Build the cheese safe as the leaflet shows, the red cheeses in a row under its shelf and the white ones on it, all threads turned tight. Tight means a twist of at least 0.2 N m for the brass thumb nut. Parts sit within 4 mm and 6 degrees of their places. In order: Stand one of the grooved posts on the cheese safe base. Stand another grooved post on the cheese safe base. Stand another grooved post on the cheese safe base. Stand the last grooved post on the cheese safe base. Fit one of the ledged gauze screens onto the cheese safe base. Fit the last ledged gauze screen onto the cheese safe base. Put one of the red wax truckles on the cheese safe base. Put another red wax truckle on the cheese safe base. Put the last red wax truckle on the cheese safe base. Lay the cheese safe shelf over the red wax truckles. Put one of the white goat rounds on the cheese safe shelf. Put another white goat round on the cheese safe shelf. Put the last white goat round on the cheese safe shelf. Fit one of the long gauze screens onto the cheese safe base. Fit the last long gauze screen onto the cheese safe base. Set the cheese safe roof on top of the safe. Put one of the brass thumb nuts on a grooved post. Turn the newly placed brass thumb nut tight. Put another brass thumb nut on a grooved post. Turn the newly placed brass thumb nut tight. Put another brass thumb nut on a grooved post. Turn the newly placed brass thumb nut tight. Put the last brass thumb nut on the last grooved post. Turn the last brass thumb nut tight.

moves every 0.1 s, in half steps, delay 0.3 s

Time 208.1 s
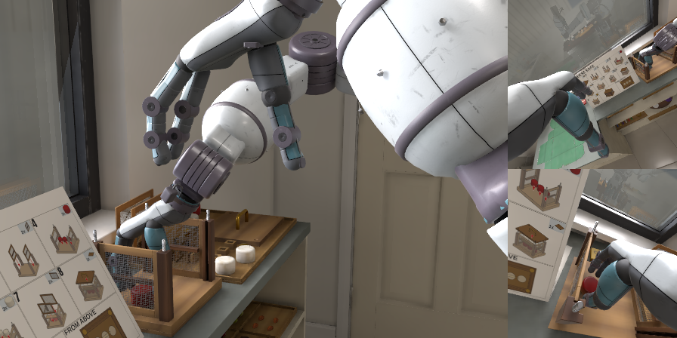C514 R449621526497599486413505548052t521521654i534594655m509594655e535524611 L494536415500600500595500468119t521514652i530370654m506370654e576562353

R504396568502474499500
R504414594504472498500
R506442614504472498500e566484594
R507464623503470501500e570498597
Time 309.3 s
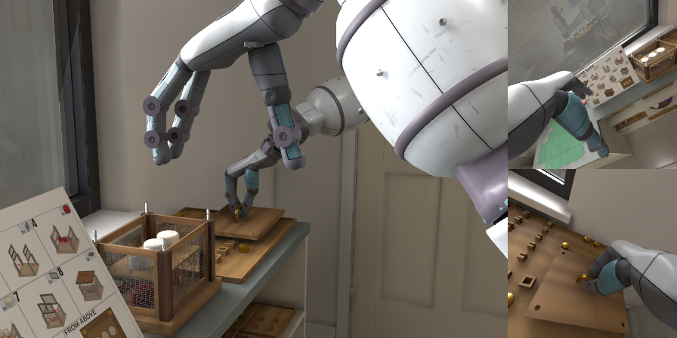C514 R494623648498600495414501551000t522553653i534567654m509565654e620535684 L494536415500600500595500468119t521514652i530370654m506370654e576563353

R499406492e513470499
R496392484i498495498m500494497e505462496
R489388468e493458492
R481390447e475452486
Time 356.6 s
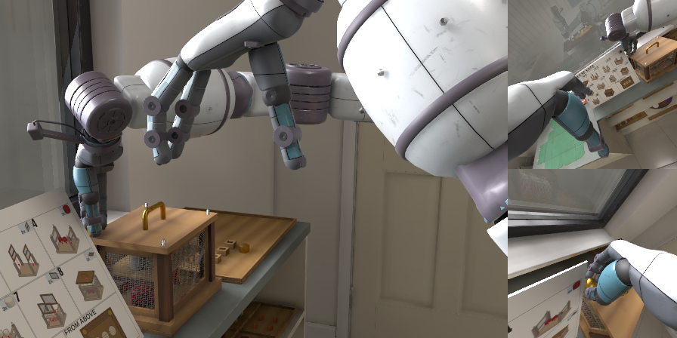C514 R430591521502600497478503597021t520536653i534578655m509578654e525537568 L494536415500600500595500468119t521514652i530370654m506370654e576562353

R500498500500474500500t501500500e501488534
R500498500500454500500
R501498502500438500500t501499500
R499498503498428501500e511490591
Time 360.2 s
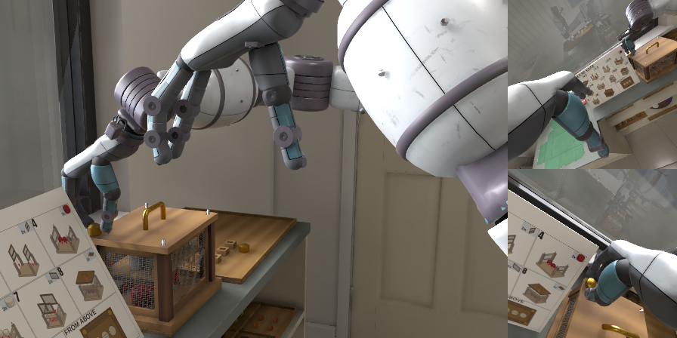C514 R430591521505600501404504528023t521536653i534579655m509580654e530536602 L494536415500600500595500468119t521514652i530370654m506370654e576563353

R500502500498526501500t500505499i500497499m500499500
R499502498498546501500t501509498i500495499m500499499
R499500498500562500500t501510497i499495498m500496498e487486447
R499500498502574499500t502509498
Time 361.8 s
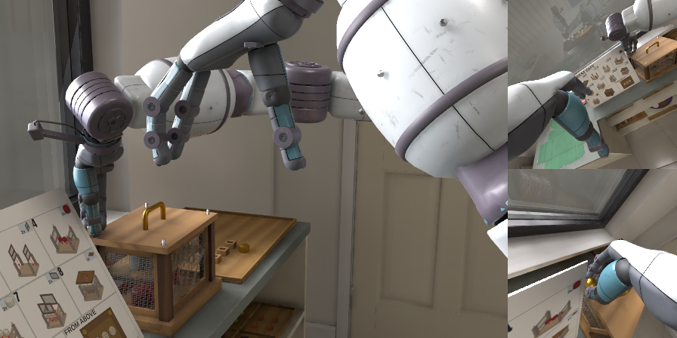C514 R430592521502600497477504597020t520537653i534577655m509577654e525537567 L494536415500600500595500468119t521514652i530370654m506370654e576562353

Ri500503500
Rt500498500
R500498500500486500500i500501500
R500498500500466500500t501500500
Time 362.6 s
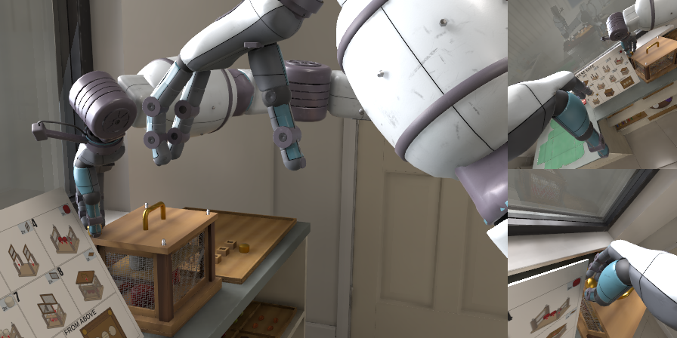C514 R430591521503600498462503592027t521534653i534582655m509581654e525536576 L494536415500600500595500468119t521514652i530370654m506370654e576562353

R501498502497422499500e519498589
R500500500498422501500t500501500i499497500m500499500
R500502500498432501500t500505500i499494499m500495500
R500506500497444499500i500493499e514514550
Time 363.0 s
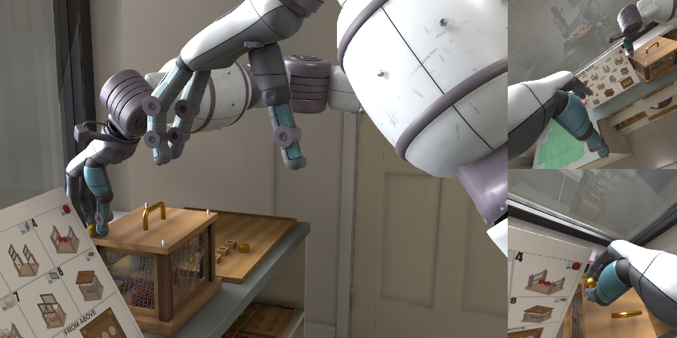C514 R430591521505600499419504559027t521534653i534582655m509582654e528534594 L494536415500600500595500468119t521514652i530370654m506370654e576563353

R498502501496464500500t500505500i500494500m500495500
R500500500t500499500i501500500m500495500
R500502500498510501500t500504499i499499500m500499500
R500502500500532500500t500508498i499498499m499498499
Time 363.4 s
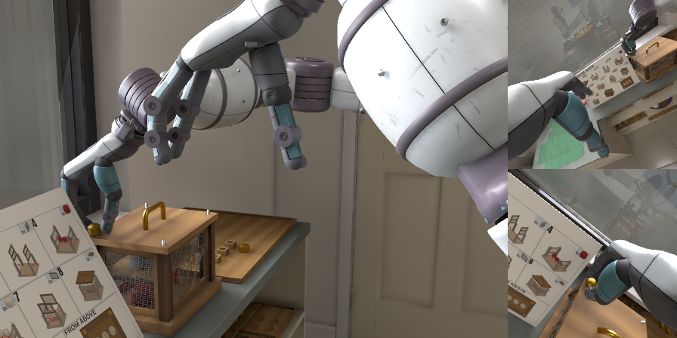C514 R430592521505600501402504520020t521537653i534577655m509578654e530536603 L494536415500600500595500468119t521514652i530370654m506370654e576563353

R499502498500554500500t501510497i499497498m499498498e488486455
R499502498500570500500t501510498i499496499m499496498
R501500497502576499500i499496499
R499500498502576499500
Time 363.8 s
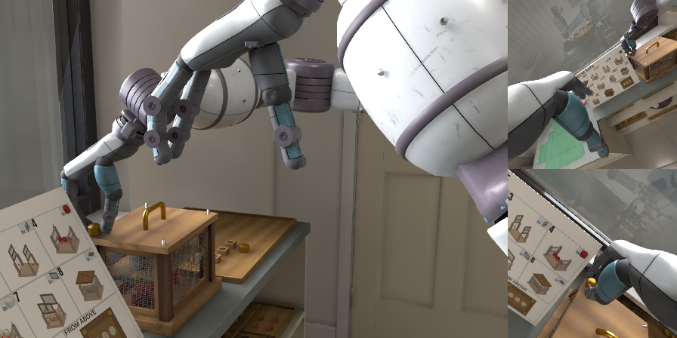C514 R430592521504600500403504524019t521537653i534577655m509577655e530536603 L494536415500600500595500468119t521514652i530370654m506370654e576562353

R499500498502578499500e484498407
R500500500502578499500
R500500500504568498500
R499500498504556498500t502507498
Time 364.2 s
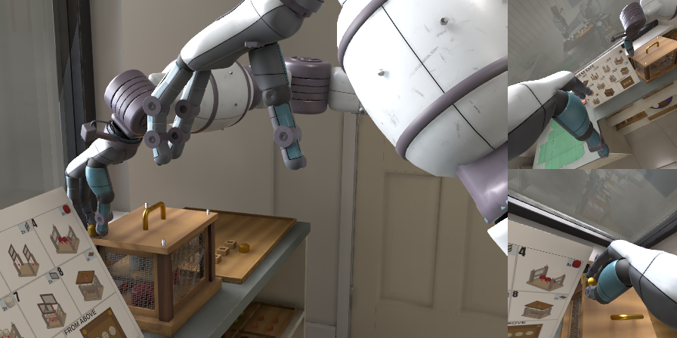C514 R430592521504600497429505570018t521539653i533577655m508577654e527536588 L494536415500600500595500468119t521514652i530370654m506370654e576562353

R500500500502536499500t501503499i500498499m500498499
R500498500t500499500i500501500m500501500
R500496500502490499500
R500496500502468499500i500501500m500501500e505484539
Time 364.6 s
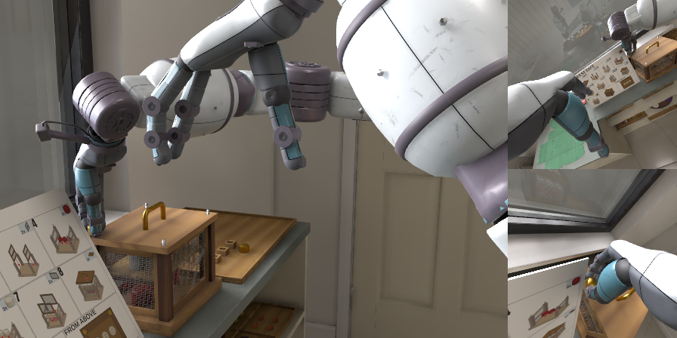C514 R430592521503600496471504596018t521539653i533577655m508577654e525537571 L494536415500600500595500468119t521514652i530370654m506370654e576562353

R500496500500446500500t500499500i500501500m500501500
R501498502498432501500t500498500i500502500m500502500
R501500502498424501500t500496500i500504500m500504500e514492598
R501500502498422501500t500497500
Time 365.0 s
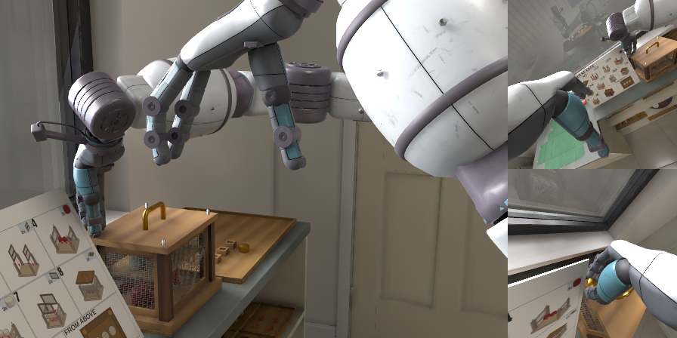C514 R430592521503600497467504594021t520537653i533578655m508578655e525536571 L494536415500600500595500468119t521514652i530370654m506370654e576562353

R501498502498422501500m500501500
R500500500497424499500t501502500i500499500e520504580
R501502502497432499500t501506500i500495500m501495500
R501504502498444501500t501506500m501495500
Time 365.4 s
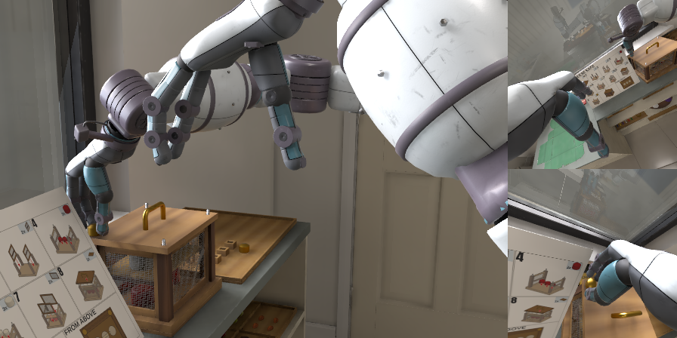C514 R430591521504600499419504559028t520534653i534582655m509582655e528535594 L494536415500600500595500468119t521514652i530370654m506370654e576563353

R500506500498464501500t501506500i500495500m500495500
Rt500499500i500499500m500498500
R498502501497510499500t500504499i500498499m500499499
R500502500498532501500t500508498i499497499m500498499
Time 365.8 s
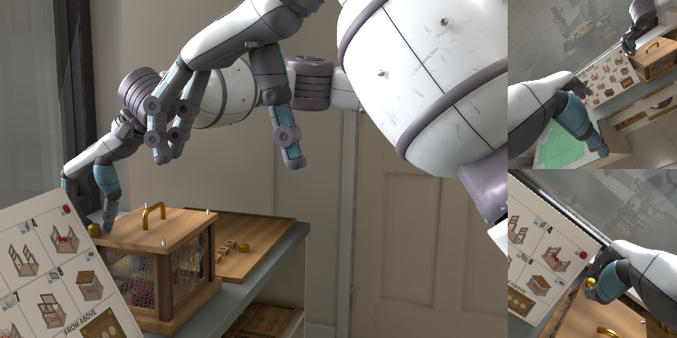C514 R430592521505600501402504520020t521538654i534578655m509579655e530536603 L494536415500600500595500468119t521514652i530370654m506370654e576563353

R499502498500554500500t501511497i499496499m500497499e488486455
R499500498500568500500m500496498
R499500498500576500500t502510497i500495498m499495498
R499500498502578499500e482496412
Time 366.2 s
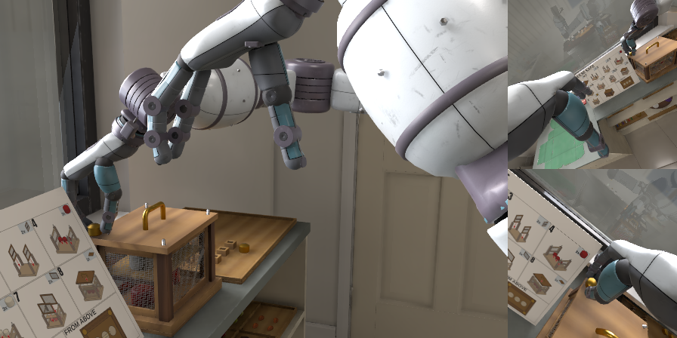C514 R430592521504600500403504524019t521538653i534577655m509577654e530537603 L494536415500600500595500468119t521514652i530370654m506370654e576562353

R499500498504578498500i499495499
R499500498504578498500
R500500500502570499500
R500500500503556501500t502508498e495502424
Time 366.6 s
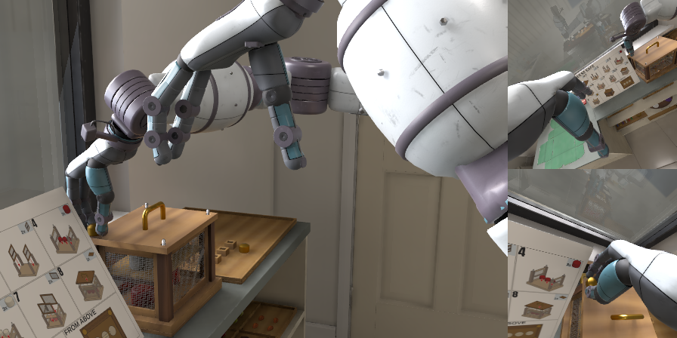C514 R430592521504600497434505575017t521540653i534577654m508577654e526535584 L494536415500600500595500468119t521514652i530370654m506370654e576562353

R500498500502536499500t501504499i500498499m500498499
Rt500501500i500501500m500501500
Rt500499500
R500498500i500501500m500501500
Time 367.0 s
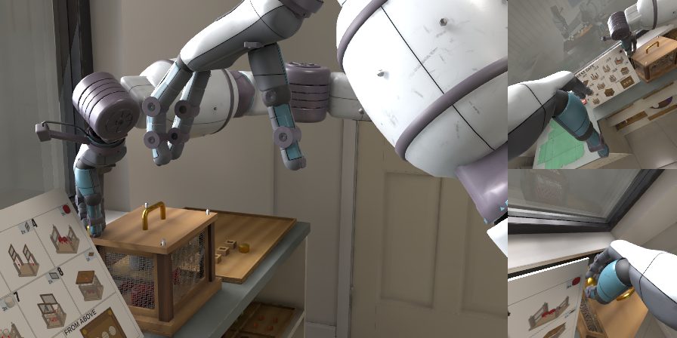C514 R430592521502600496475504597017t521539653i534577655m508577654e525537568 L494536415500600500595500468119t521514652i530370654m506370654e576562353

R500498500t500499500i500501500m500501500
Rt500498500i500502500m500502500
Rt500497500i500503500m500503500
Rm500502500
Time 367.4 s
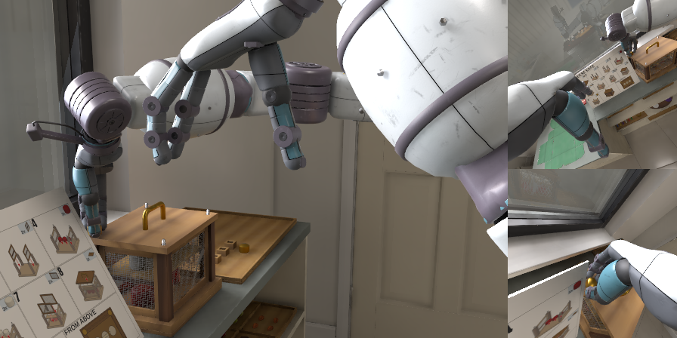C514 R430592521503600497478504597021t520537653i534579655m508578654e525537567 L494536415500600500595500468119t521514652i530370654m506370654e576562353

Rt501499500
R500500500500498500500
R500498500500480500500t501500500
R501498502500460500500m501501500
R502498504500442500500
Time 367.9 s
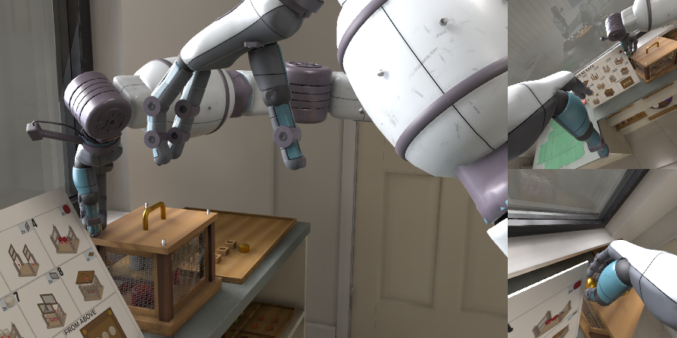C514 R430592521503600497478504597026t520535653i534582655m508581654e525537567 L494536415500600500595500468119t521514652i530370654m506370654e576562353

R501498502500430500500t500499500e509490587
R501498502498424501500
R502500499498422501500e515494589
R500500500498422501500
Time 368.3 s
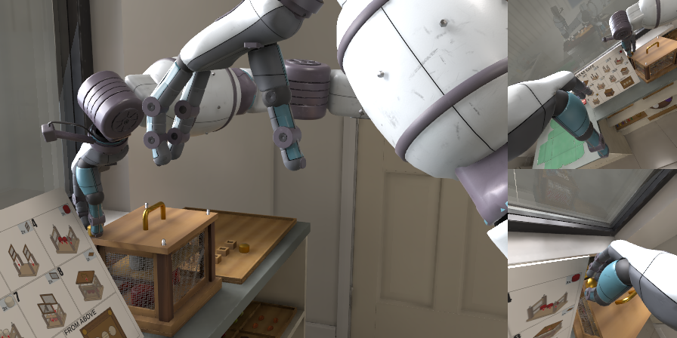C514 R430591521503600498453503588026t521535653i534582655m509582654e525536577 L494536415500600500595500468119t521514652i530370654m506370654e576563353

R500500500497426499500t500502500i500497500m500498500
R501502502497436499500t500505500i500494500m500495500e517512562
R501506502496448500500i500494500
R500502500496470502500t500504500i500494500m500495500
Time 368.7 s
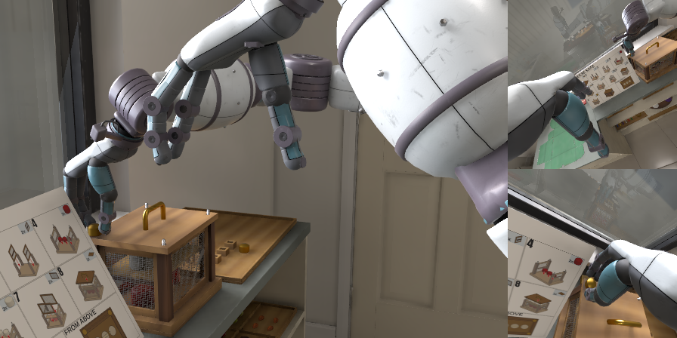C514 R430591521504600500413503549027t521534653i534582655m509582654e528534595 L494536415500600500595500468119t521514652i530370654m506370654e576563353

R500504500498494501500t500499500i500499499m500495500
R499502498500518500500t500501500i499497499m500499500
R499502498499540498500t501506499i499496499m500499499e492490469
R499502498499558498500t501510497i499495499m499498498
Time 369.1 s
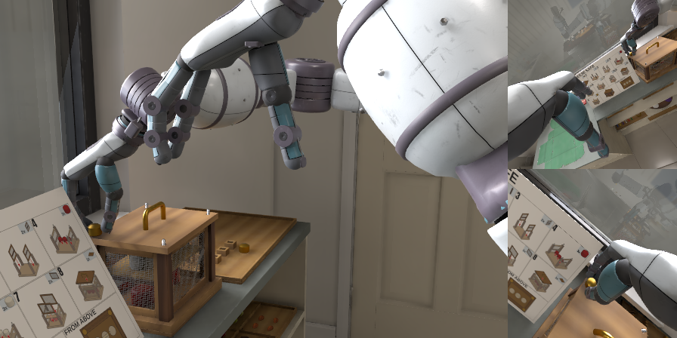C514 R430592522504600501401504513019t521537653i534577655m509577655e531537605 L494536415500600500595500468119t521514652i530370654m506370654e576562353

R499500498500572500500t502511497i499495499m499497498
R499500498503576501500e483492421
R499500498502578499500
R500500500502578499500m500497499
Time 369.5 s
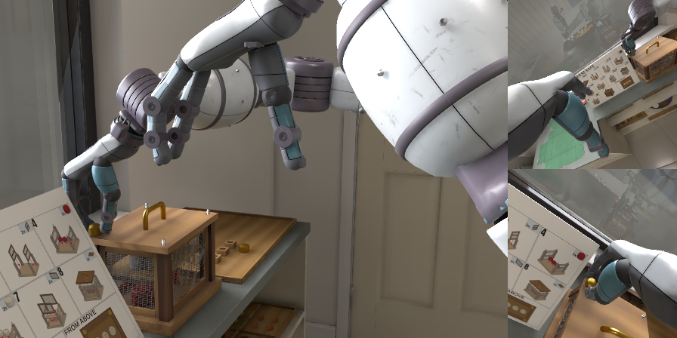C514 R430592521505600498411505544018t520538653i534576655m509576654e528536595 L494536415500600500595500468119t521514652i530370654m506370654e576562353

R502500499502576499500i499494498e488504406
R501500497502566499500
R499500498502552499500t502507499i499496499
R500498500502530499500t501502500i500499500m500499500
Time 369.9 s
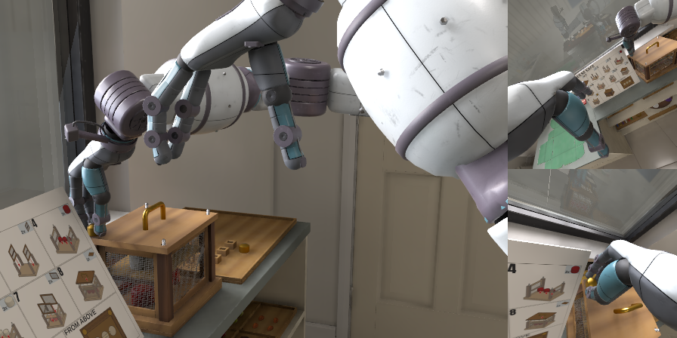C514 R430592521503600496443505582017t520538653i534576655m509576654e526536582 L494536415500600500595500468119t521514652i530370654m506370654e576562353

R500498500502508499500t500499500i500501500m500501500
R500496500502482499500i500501500
R500496500500460500500i500501500m500501500
R501496502500442500500t500499500i500501500m500501500e508482577
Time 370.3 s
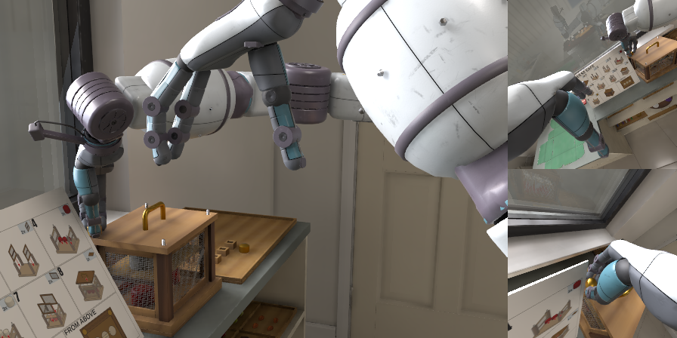C514 R430592521502600496478504597019t520537653i534576655m509576654e525537568 L494536415500600500595500468119t521514652i530370654m506370654e576562353

R501498502500430500500t500497500i500503500m500503500
R501498502500424500500t500496500m500504500
R500500500498422501500t500498500m500502500e515498589
R500500500497422499500t501500500i500503500m500501500
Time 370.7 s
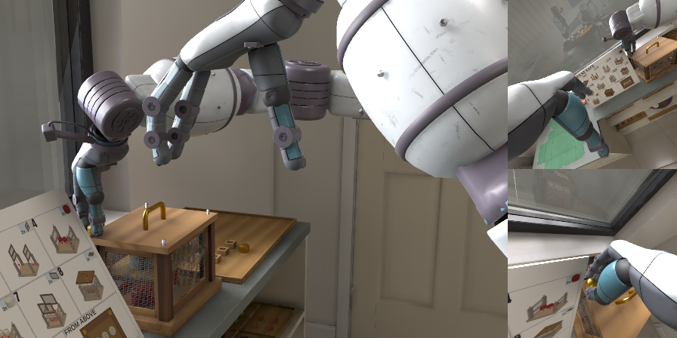C514 R430591521503600498447503585021t520536653i534578655m509578654e526534582 L494536415500600500595500468119t521514652i530370654m506370654e576563353

R501500502497424499500t501503500i499496499m500499500
R501504502496434500500t501506500i499493499m500496500e516512565
R499506503496450502500
R498502501498472501500t501505500i500501500m500496500
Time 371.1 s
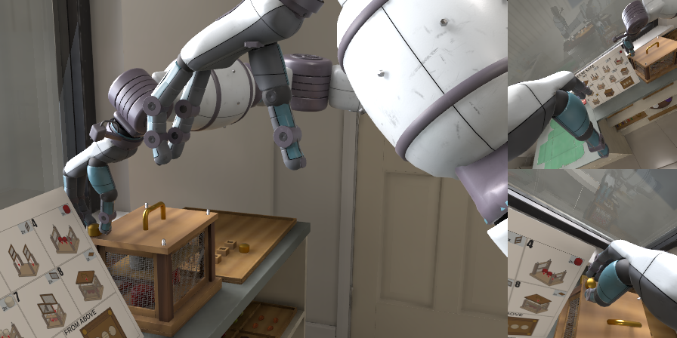C514 R430591521505600501410504543027t520534653i534581655m509581654e529535599 L494536415500600500595500468119t521514652i530370654m506370654e576563353

R500502500497494499500t500499500i500501500m500496500
R500502500497518499500t500501500i500499500m500501500
R500500500498540501500t500504499i500495499m500499499
R499500498500558500500t501509498i499494499m500498499e485488448
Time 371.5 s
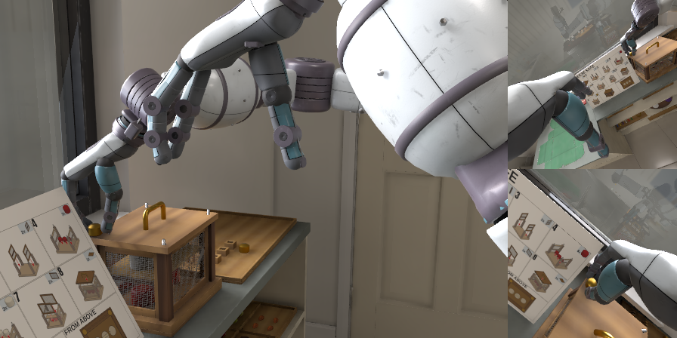C514 R430592521505600501401504513019t521538654i534578655m509577654e531537605 L494536415500600500595500468119t521514652i530370654m506370654e576562353

R499500498502570499500t501511497i499494498m500496498
R499500498502576499500
R499500498502578499500t502510498m500496499e484496414
R499500498502578499500
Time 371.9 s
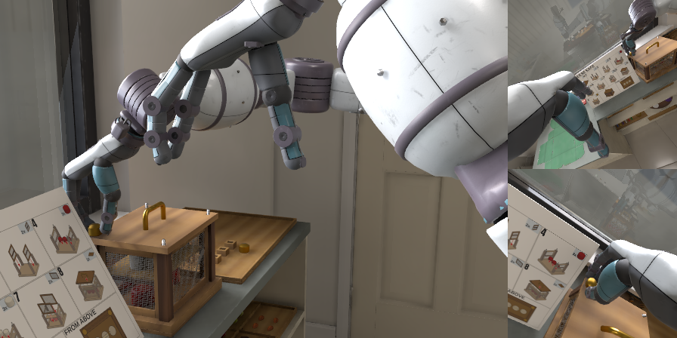C514 R430592521505600498408505539018t520538653i534576655m509577654e529536599 L494536415500600500595500468119t521514652i530370654m506370654e576562353

R500500500504576500500i499494499
R502500499504566500500
R501500497502552499500t502507498i499496499m500497499
R500498500502530499500t501502499i500499499m500499499e498498453
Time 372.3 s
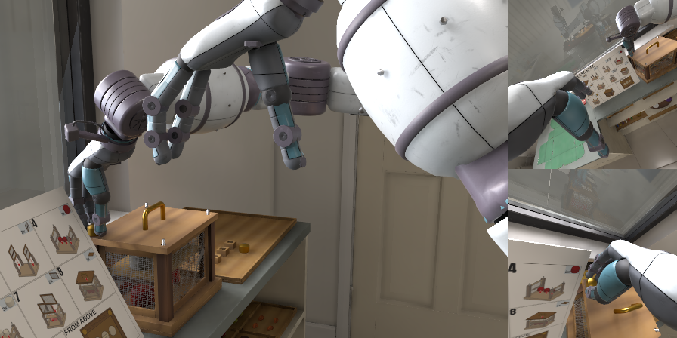C514 R430592521504600496443505582017t520539653i534576654m509577654e526536582 L494536415500600500595500468119t521514652i530370654m506370654e576562353

R500498500t500499500i500500499m500501500
Ri500501500
R500498500500500500500t500499500i500501500m500501500
R500498500i500501500m500501500
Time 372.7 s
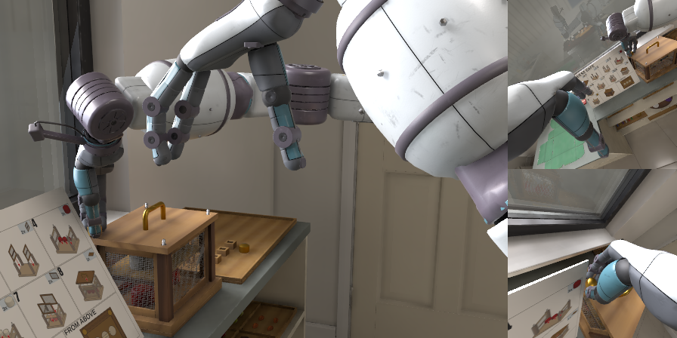C514 R430592521502600497477504597018t520538653i534576655m509577654e525537568 L494536415500600500595500468119t521514652i530370654m506370654e576562353

Rt500497500i500503500m500503500
Rt500497500i500504500m500504500
Rm500503500
R500500500500492500500t501499500m500501500
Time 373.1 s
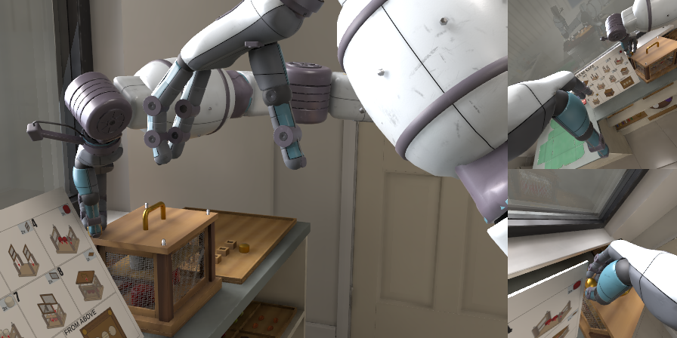C514 R430592521502600497478504597021t520536653i534578655m509578654e525537567 L494536415500600500595500468119t521514652i530370654m506370654e576562353

R500498500500474500500t501500500
R501496502500454500500
R501498502500438500500i499500500e506488579
R501498502498428501500t501501500
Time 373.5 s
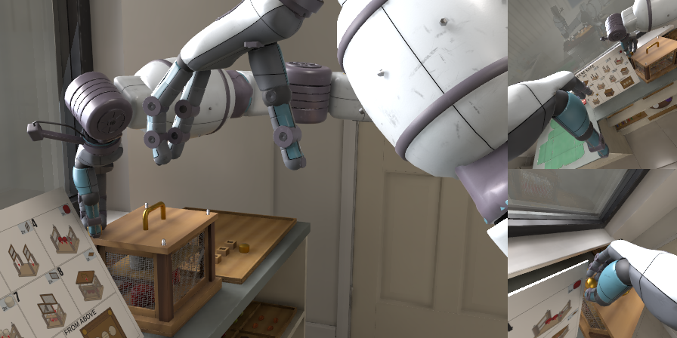C514 R430592521502600497473503596028t520533653i534582655m509582654e525536570 L494536415500600500595500468119t521514652i530370654m506370654e576562353

R501498502497424499500e517492595
R501498502497422499500
R500500500498422501500
R500504500498428501500t500503500i500497500m500497500e520510576
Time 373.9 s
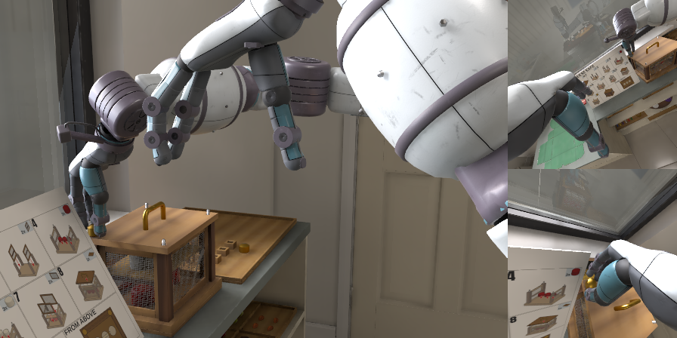C514 R430591521504600499432504574027t521534653i533582655m509581654e527534588 L494536415500600500595500468119t521514652i530370654m506370654e576562353

R499504503498438501500t500506500i500495500m500495500
R500504500497456499500i500495500
R500504500497478499500t500501500i500495500m500495500
R500502500498500501500t500501500i500499500m500499500
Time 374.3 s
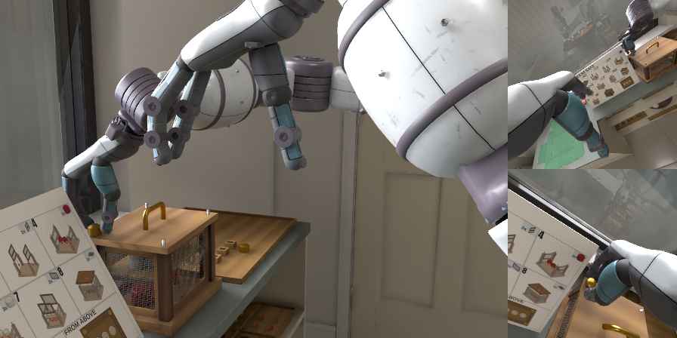C514 R430591521504600501404504528024t521536653i533580655m509580654e530536602 L494536415500600500595500468119t521514652i530370654m506370654e576562353

R500502500498524501500t500506498i500498499m500499499
R499502498500546500500t500510497i500497498m500498498e489488461
R499502498500564500500t501511497i499495498m500496498
R499500498500574500500e481490428
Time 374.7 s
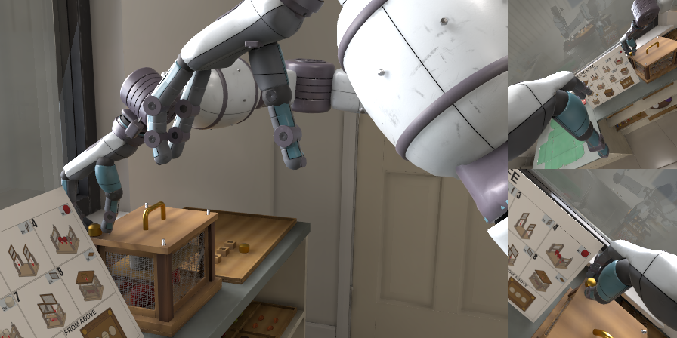C514 R430592521504600500402504517020t521537654i534577655m509576655e530537604 L494536415500600500595500468119t521514652i530370654m506370654e576562353

R499500498502578499500
R499500498502578499500
R499500498502576499500t503509498e486502406
R500500500502572499500
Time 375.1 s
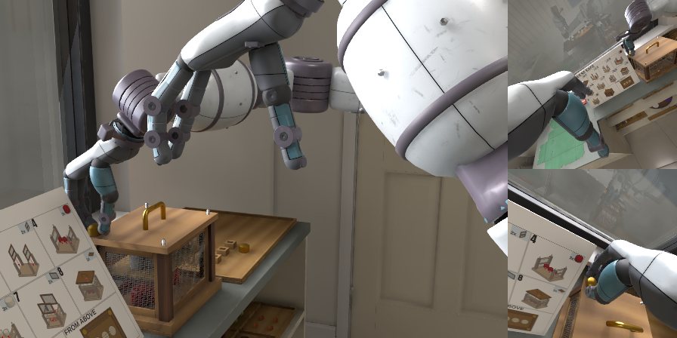C514 R430592521504600498416505555017t520539653i534577654m509577654e528535594 L494536415500600500595500468119t521514652i530370654m506370654e576562353

R499500498504562498500
R499498498504546498500t501506499i500497500m500498500
R500498500503524501500t500501500i500499500m500499500
R501496502501500502500t499500500i500501500m500501500
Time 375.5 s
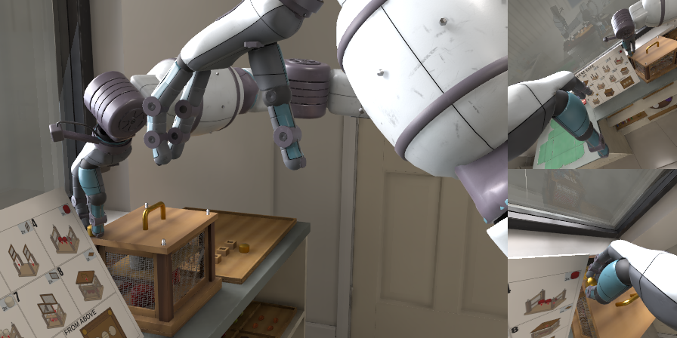C514 R430592521503600496463505593017t521539653i534577654m509577654e525537572 L494536415500600500595500468119t521514652i530370654m506370654e576562353

R501496502500476500500t500499500
R500496500500454500500m500501499e504484557
R501496502500436500500t500499500i500501500m500501500
R501498502500426500500t500497500i500503500m500503500
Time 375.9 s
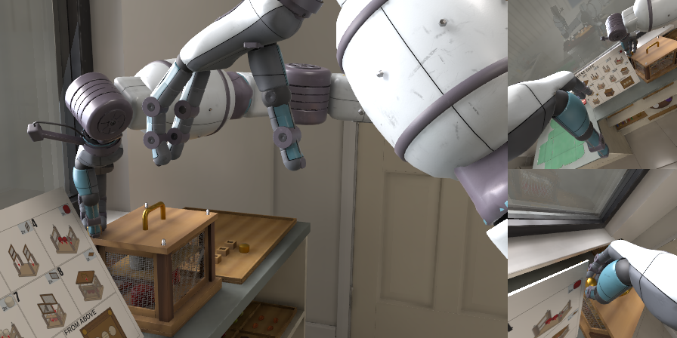C514 R430592521502600497474504596020t520538653i534578655m509578654e525537571 L494536415500600500595500468119t521514652i530370654m506370654e576562353

R501500502498424501500t500497499m500503500e513492590
R500500500497424499500i500501500m500502500
R500498500497422499500t500499500
R501502502498426501500t501504500i500497500m500498500e518510575
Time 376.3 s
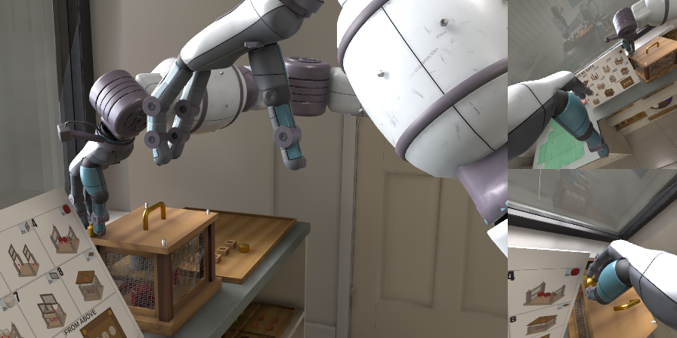C514 R430591521504600499438503578022t520536653i534580655m509579654e526535583 L494536415500600500595500468119t521514652i530370654m506370654e576563353

R499504503498438501500i500495500m500496500
R498504501498456501500t501504500i500495500m500496500
R500502500497478499500t501500500i500495500m500496500
R500502500497500499500t500499500i500500499m500496500
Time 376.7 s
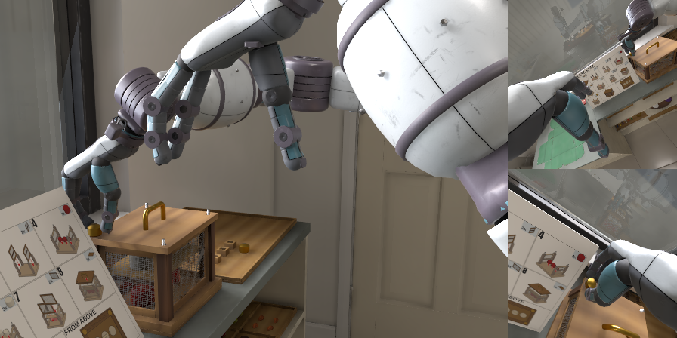C514 R430592521505600501406504533025t520535653i534580655m509581654e529535600 L494536415500600500595500468119t521514652i530370654m506370654e576563353

R500502500498524501500t500502500i499498499m500500499
R500502500498546501500t500507499i499497499m500500499e491488467
R499500498500564500500t501510498i499495499m500499499
R499500498502574499500m500497499
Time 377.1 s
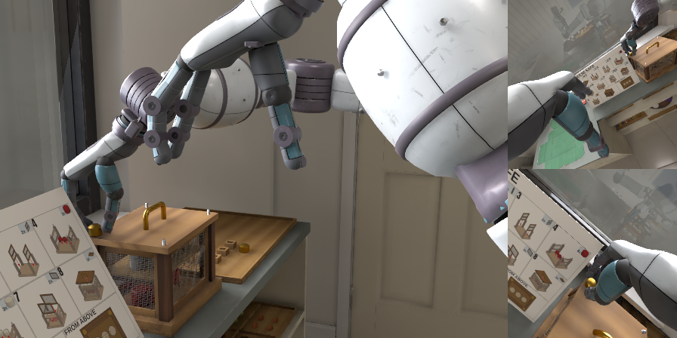C514 R430592521505600501401505515020t522536653i534576655m509576654e531537604 L494536415500600500595500468119t521514652i530370654m506370654e576562353

R501500497502576499500t502509498i499494499m500495499e482492419
R499500498502578499500
R499500498502578499500
R501500497502574499500m499497499
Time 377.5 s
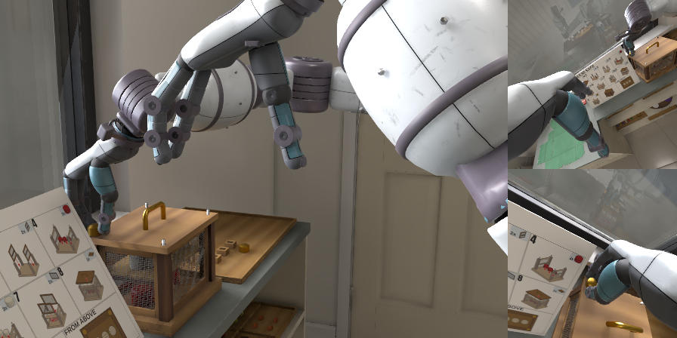C514 R430592521504600498420505560018t521539653i534576655m509577654e527535590 L494536415500600500595500468119t521514652i530370654m506370654e576562353

R501500497504562498500
R501500497504544498500t501506499i500497499m500498499e499502434
R500498500502522499500t500501500i500499500m501500500
Rt500499500i500501500
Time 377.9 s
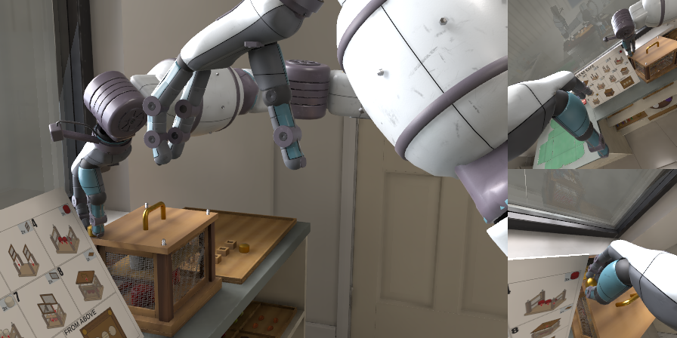C514 R430592521503600496458505591017t520538653i534575655m509576654e525537576 L494536415500600500595500468119t521514652i530370654m506370654e576562353

Rm500501500
Rt500499500i500501500
Rt500499500i500501500m500502500
Rt501496500i500504500m500504500
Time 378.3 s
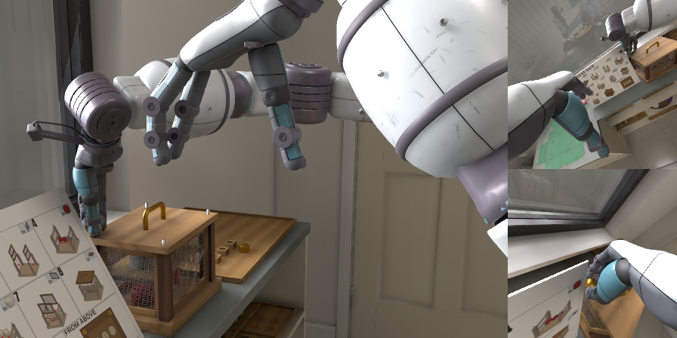C514 R430592521503600497477504597020t520537654i534576655m510577654e525537568 L494536415500600500595500468119t521514652i530370654m506370654e576562353

hold
Rt500498500m500502500
R500500500500494500500t500501500i500502500
R500498500500474500500
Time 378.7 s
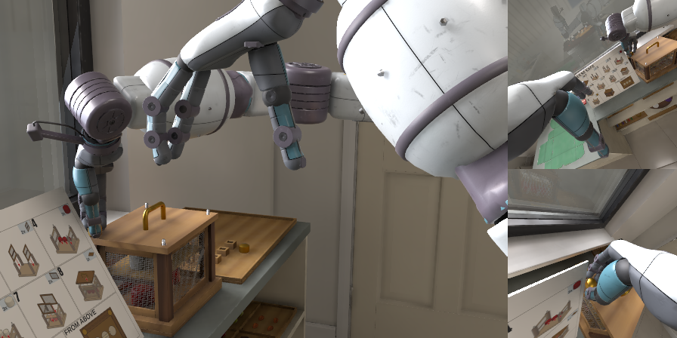C514 R430592521503600497477504597025t520534653i534579655m509580654e525537568 L494536415500600500595500468119t521514652i530370654m506370654e576562353

R500496500500454500500t501501500
R501496502500438500500m500501500e506488579
R501498502498428501500
R501500502498424501500e514492592
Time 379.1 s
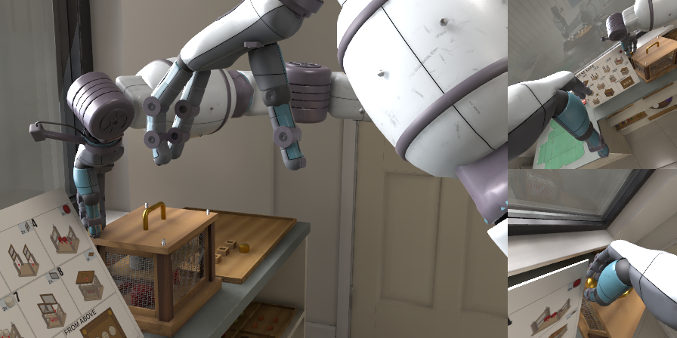C514 R430592521503600497469504595027t521534653i534581655m509581654e525537571 L494536415500600500595500468119t521514652i530370654m506370654e576562353

R501498502498422501500
R501500502498422501500e519500585
R501502502497428499500t500504500i500495500m500497500
R500502500497440499500t500506500i500493500m500495500
